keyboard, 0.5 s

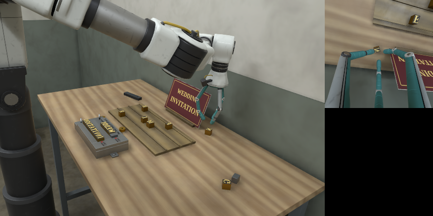R 204 462 968, -6 100 4, -23 -5 97, 34, tips 0 -23 200, 20 11 200, -20 12 199. Base. Camera 529, 1 40 92, 100 -3 0

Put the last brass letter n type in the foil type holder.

> d2 f17 w1 k1 q6 l2
